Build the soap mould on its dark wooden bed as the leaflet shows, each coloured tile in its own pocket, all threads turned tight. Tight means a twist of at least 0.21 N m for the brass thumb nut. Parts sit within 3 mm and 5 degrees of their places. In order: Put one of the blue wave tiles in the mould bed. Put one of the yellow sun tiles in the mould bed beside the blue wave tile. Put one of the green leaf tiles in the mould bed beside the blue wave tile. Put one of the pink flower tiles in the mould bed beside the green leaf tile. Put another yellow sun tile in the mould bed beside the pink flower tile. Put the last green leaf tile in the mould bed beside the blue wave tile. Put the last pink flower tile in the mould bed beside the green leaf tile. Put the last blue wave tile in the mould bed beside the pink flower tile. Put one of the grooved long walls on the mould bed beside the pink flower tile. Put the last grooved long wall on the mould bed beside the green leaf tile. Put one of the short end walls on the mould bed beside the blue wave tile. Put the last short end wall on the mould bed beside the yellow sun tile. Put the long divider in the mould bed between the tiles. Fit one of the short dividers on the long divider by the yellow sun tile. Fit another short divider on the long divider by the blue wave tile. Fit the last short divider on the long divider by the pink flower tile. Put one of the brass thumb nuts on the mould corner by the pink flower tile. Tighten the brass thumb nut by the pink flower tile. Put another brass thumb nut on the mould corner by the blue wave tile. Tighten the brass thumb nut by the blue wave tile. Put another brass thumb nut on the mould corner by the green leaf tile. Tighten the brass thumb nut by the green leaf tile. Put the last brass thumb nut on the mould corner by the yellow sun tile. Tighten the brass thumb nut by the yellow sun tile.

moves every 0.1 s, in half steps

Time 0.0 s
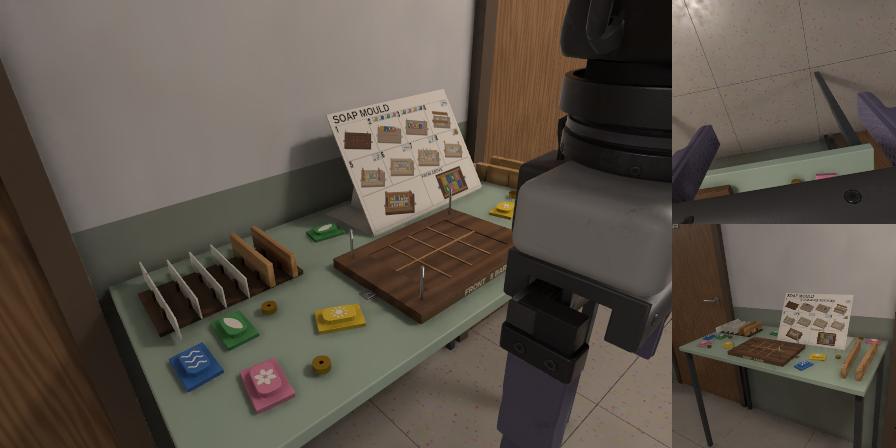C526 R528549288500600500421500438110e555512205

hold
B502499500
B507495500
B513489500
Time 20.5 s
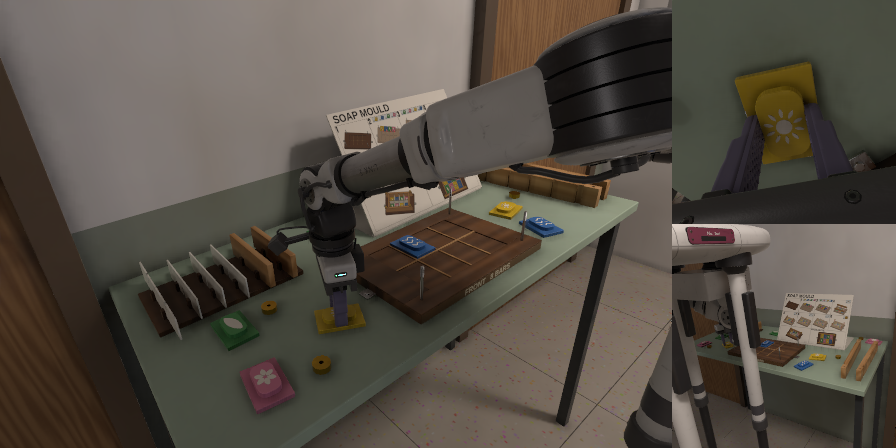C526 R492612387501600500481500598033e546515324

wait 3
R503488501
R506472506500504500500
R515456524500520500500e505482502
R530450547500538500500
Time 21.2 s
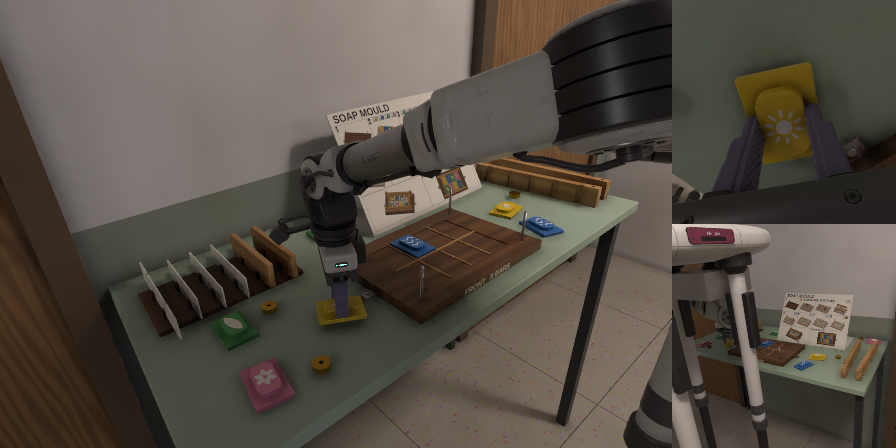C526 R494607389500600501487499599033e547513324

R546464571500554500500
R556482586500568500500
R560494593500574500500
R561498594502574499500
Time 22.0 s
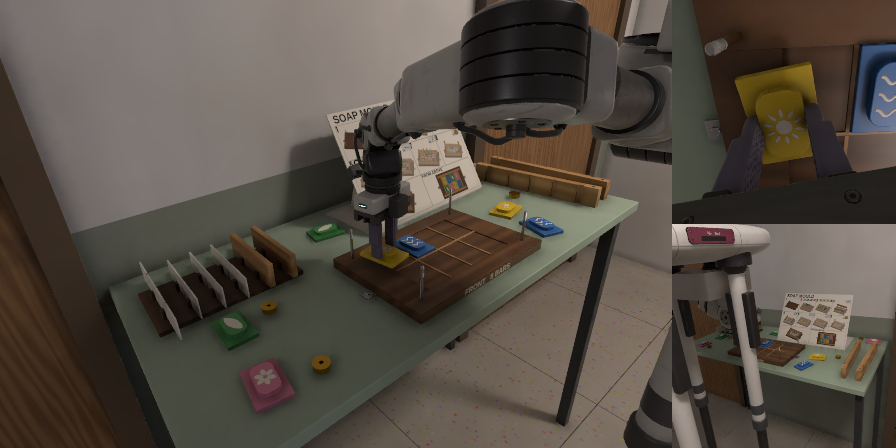C526 R515602422501600500571500571033e534512339

R523508533502526499500
R511508519500514500500
R505506509500506500500
hold
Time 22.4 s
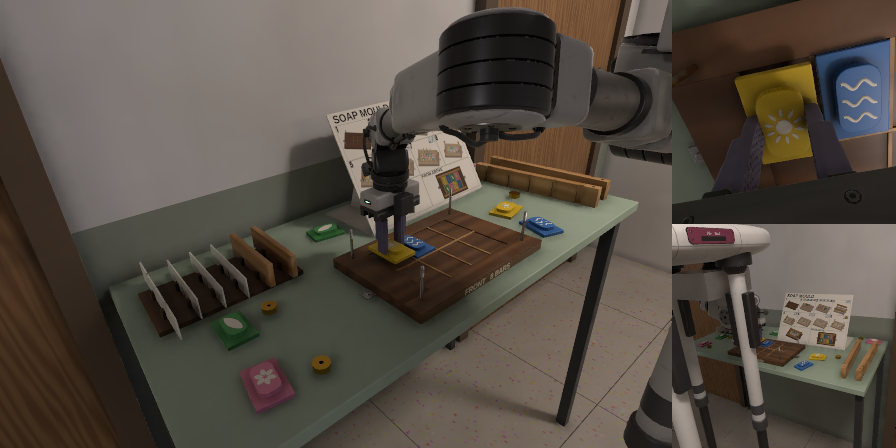C526 R519603427501600500580499561033e531513343

hold
R499500498500500500500
hold
R499508498
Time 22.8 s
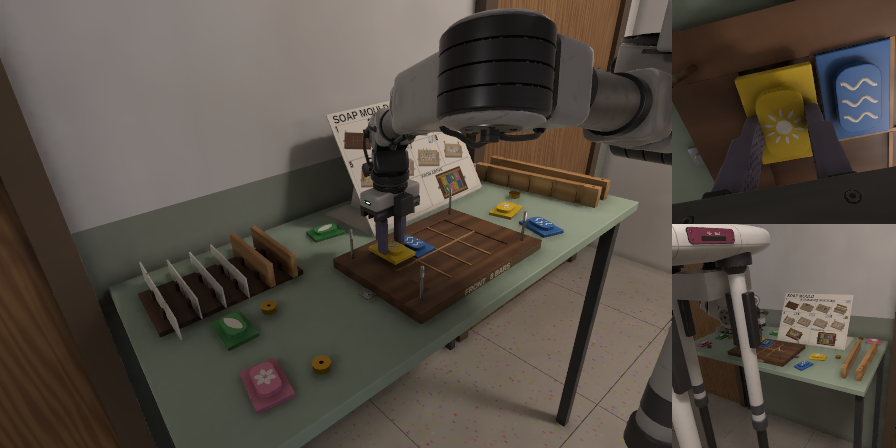C526 R519604427501600501580499560033e531513342

R499516498500498500500
R498520501
R498516501
R500508500
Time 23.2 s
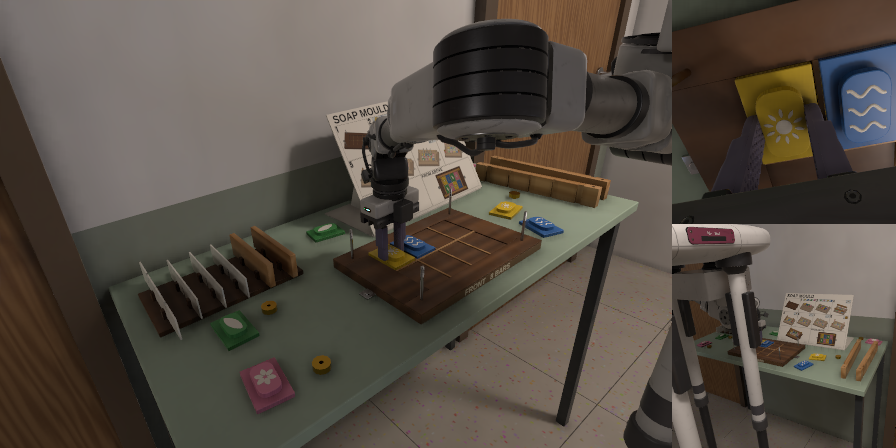C526 R518607427501600501579499561033e530515343

hold
hold
R500502500500500500511
hold
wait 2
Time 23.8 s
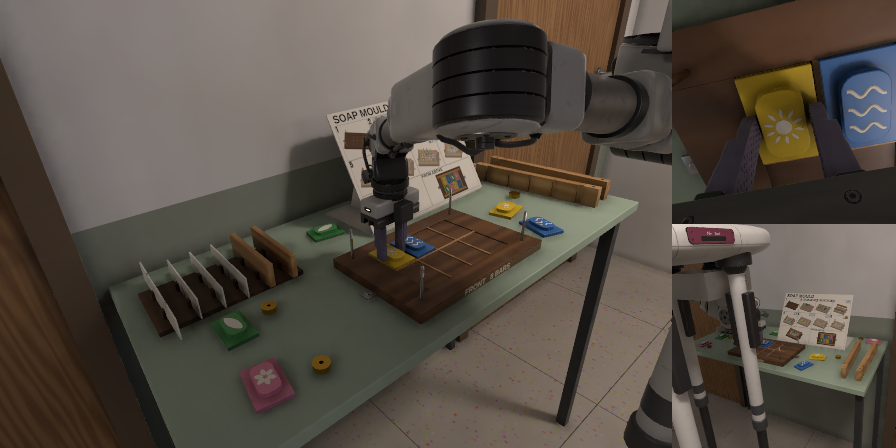C526 R518607427501600500579499561044e530515343

hold
R500502500
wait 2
R500486500
R497472504500496500506
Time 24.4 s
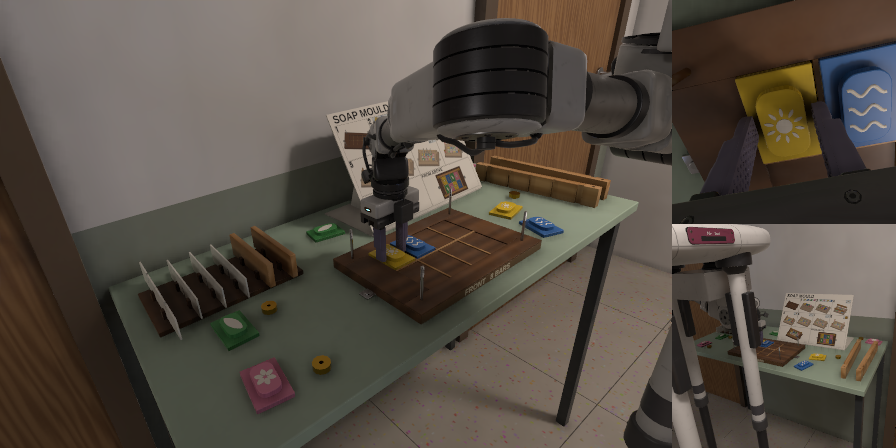C526 R518606426501600500579499561044e530515343

R486464517500474500500
R474468532500452500500
R463480545500436500500
R458492553500428500500e472504549
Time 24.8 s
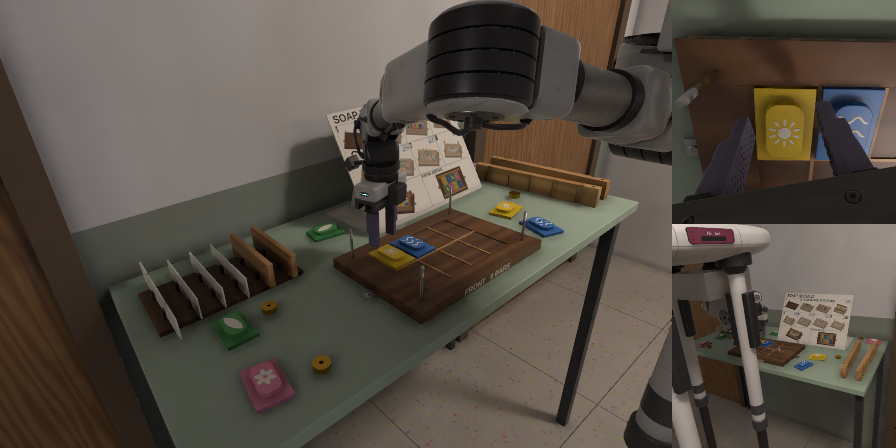C526 R514600432501600500557499582050e528511348

R450498562500424500500
R441500571502424499500
R431500581502424499500
R425500584499426498500
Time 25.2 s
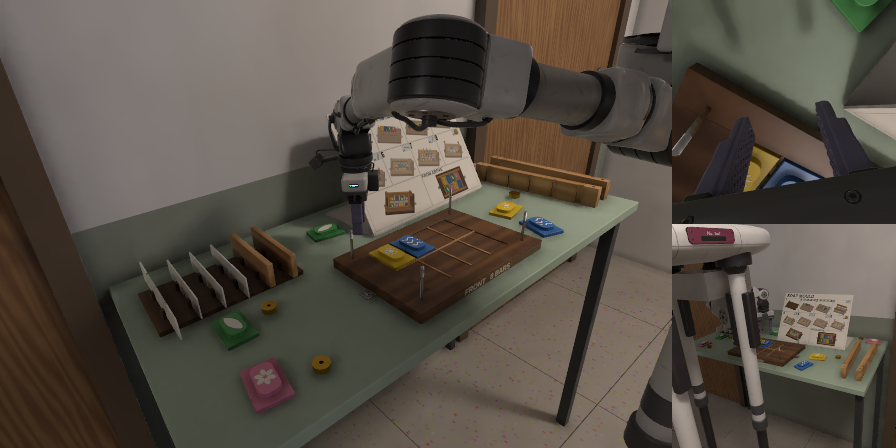C526 R501600447501600501505499600050e522514363

R425502584500432500500
R430508577500442500500
R445516562500454500500
R459524545500466500500
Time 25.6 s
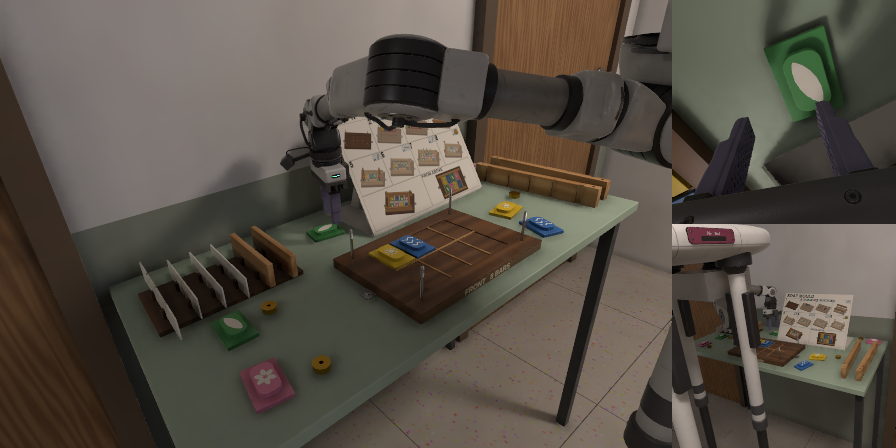C526 R487602463502600500463500593050e517518381

R475528525501480502500
R488524511499490503500
R495514503
R498506501
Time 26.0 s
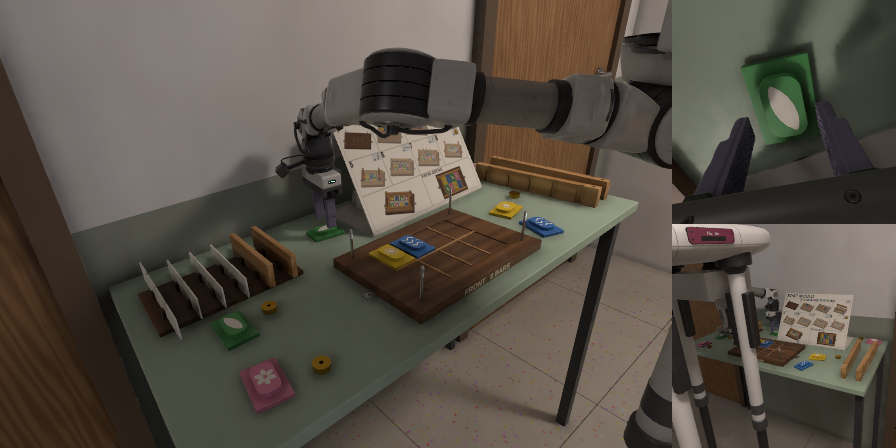C526 R484606466501600500454501589050e516521387

hold
hold
R500512500
R500524500
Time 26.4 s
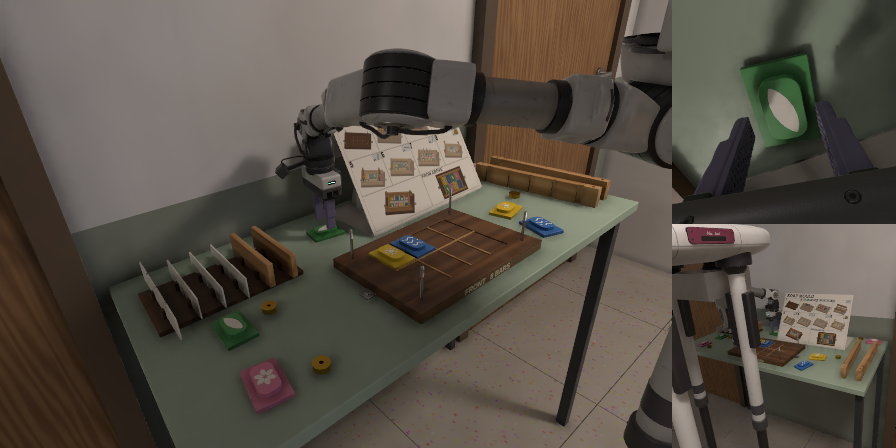C526 R483607466501600500454500589050e516522386

R499530498
R497526499
hold
hold
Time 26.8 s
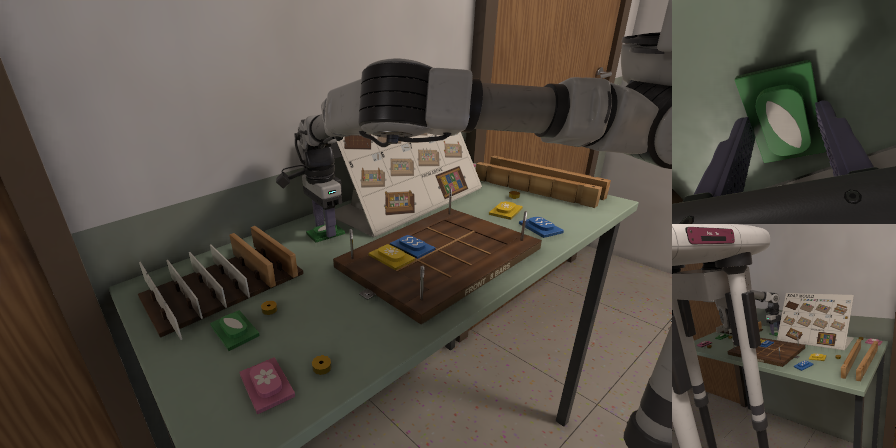C526 R483612466501600500454500589050e515524387

R500504500
R500504500502500499470
hold
hold
hold
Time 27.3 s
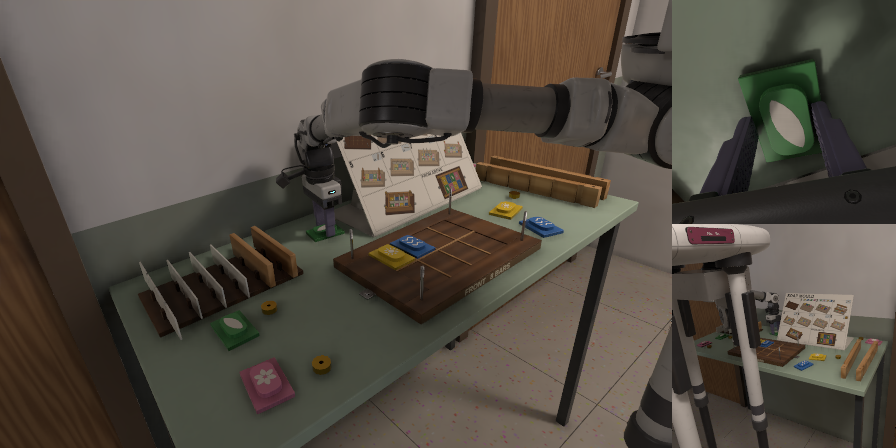C526 R483612466501600501454500589044e515524387

hold
hold
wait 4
R500490500
R499472498500502500500
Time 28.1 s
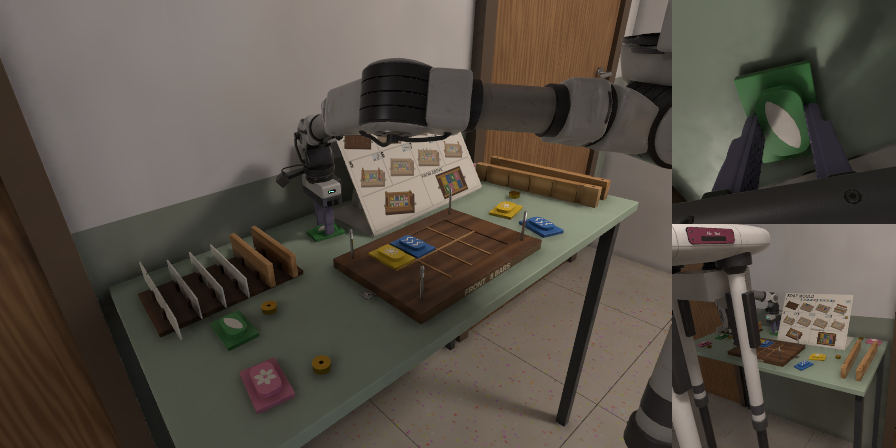C526 R483611466501600501454500589033e515524387

R501440493501510502500
R504420486501522502500
R508428473500544500500
R510452460500562500500
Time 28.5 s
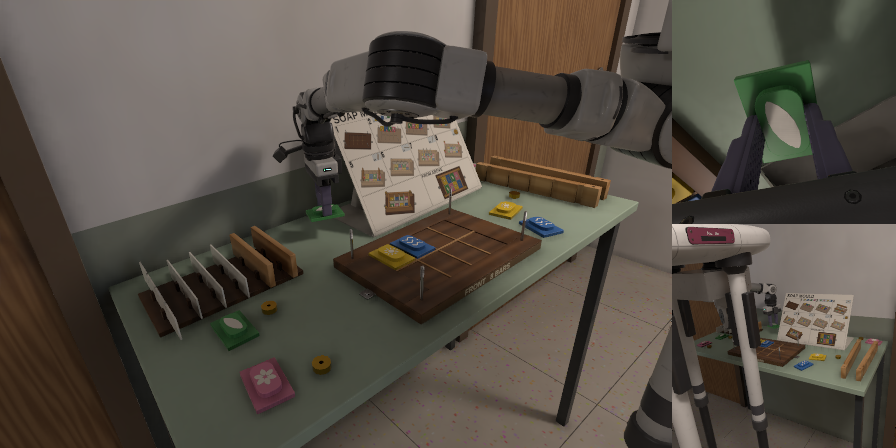C526 R484597462500600501476499597033e517517382

R523478455500572500500
R540492457500572500500
R569500460500570500500
R594500464500566500500
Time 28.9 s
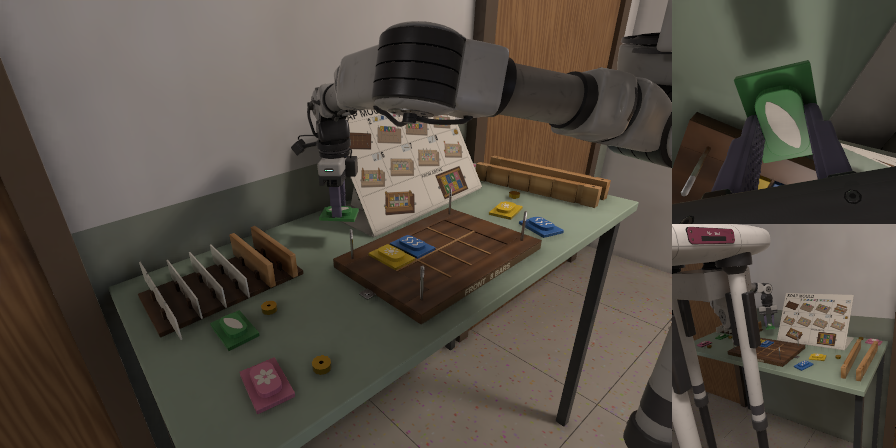C526 R495595453501600501527499596033e519514370

R612500471500558500500
R616500475500552500500e515492460
R618502479500546500500
R617504481499542498500
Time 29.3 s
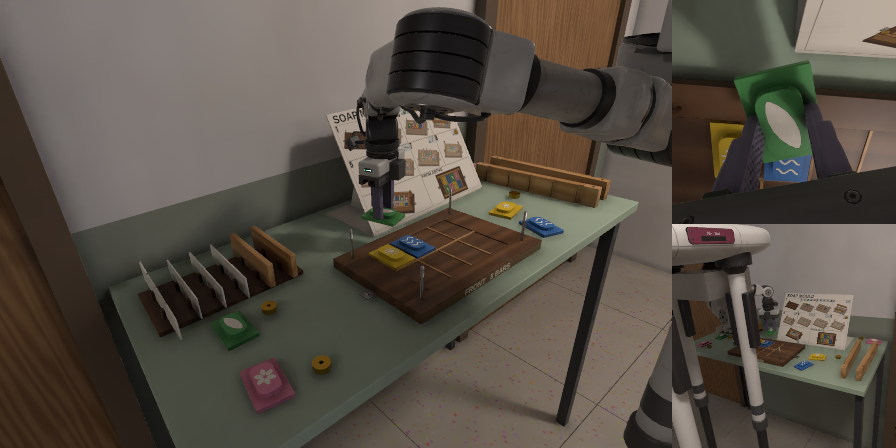C526 R520595448500600501560499580033e523512361

R614508483499538498500
R606514485500536500500
R585526488500530500500
R560534490499522498500
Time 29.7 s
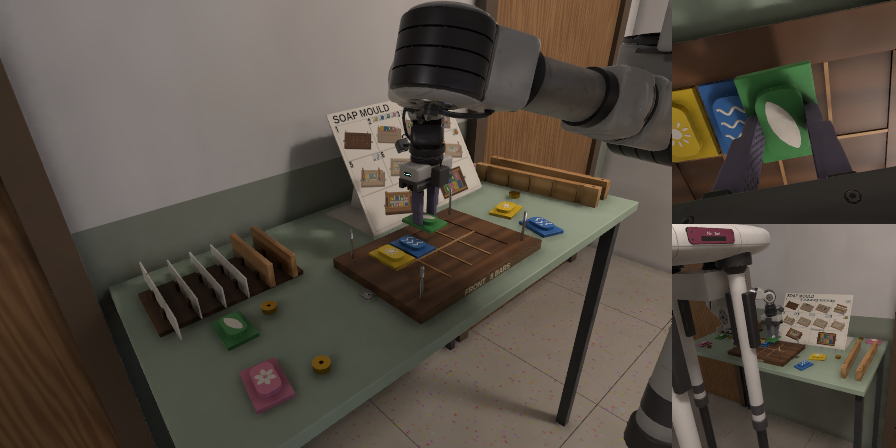C526 R540599445500600501578499563033e523511360

R534534495
R513526499500504500500
R503514501
hold
